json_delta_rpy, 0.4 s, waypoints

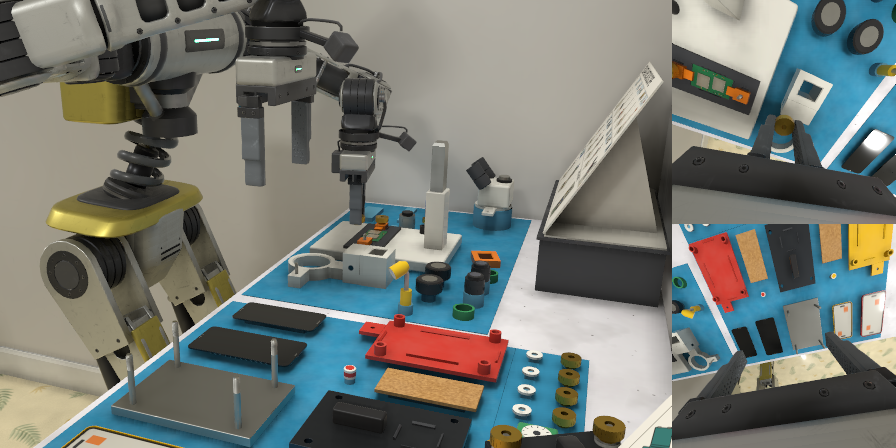R 380 -300 1037, 0 0 -100, 0 -100 0, 110. L 329 128 853, 0 0 -100, 18 -98 0, 25. Base. Camera 723 -1021 1211, -34 89 -30, 93 36 1

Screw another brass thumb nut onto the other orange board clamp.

{"right": {"position": {"x": -0.2, "y": 0.0, "z": -0.2}}, "left": {"position": {"x": -7.3, "y": 47.2, "z": 4.6}, "rotation": {"roll": -0.1, "pitch": -0.1, "yaw": 44.5}, "grip": 0.18}, "base": {"forward": 0.2, "left": -0.2, "turn_left": 0.0}}
